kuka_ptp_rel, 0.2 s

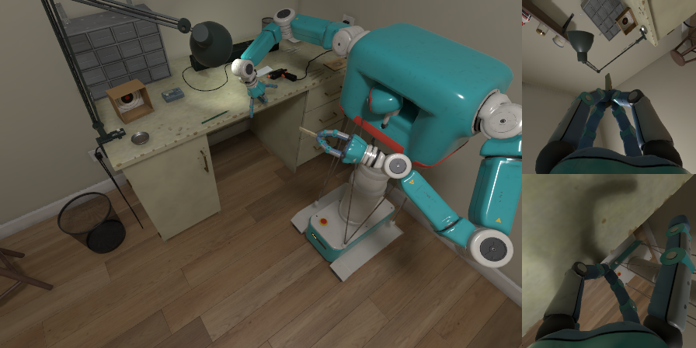R joints 11 86 -25 106 95 -97 -79, 256 -499 769, -45 8 -89, -13 98 16, 0, tips 0 -9 121, 91 0 113, 0 0 119, -91 0 113. L joints 39 39 -48 134 8 -28 50, 401 -14 994, 48 -87 7, -4 -10 -99, 3, tips 0 8 123, 5 0 122, 0 -9 123, -5 0 123. Torso joints 356. Camera 881 372 1540, -37 -52 -77, -82 57 1

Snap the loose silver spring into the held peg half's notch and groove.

R: PTP_REL {A1 0.44, A2 -1.43, A3 0.12, A4 -4.18, A5 3.92, A6 -1.78, A7 -2.54}
R: GRIP(0.3)
R: SET_thumb({thumb_x 0.0, thumb_y -7.0, thumb_z 4.1})
R: SET_index({index_x -2.5, index_y 0.0, index_z 1.5})
R: SET_middle({middle_x 0.0, middle_y 9.9, middle_z 7.0})
R: SET_ring({ring_x 3.3, ring_y 0.0, ring_z 2.2})
L: GRIP(0.0)
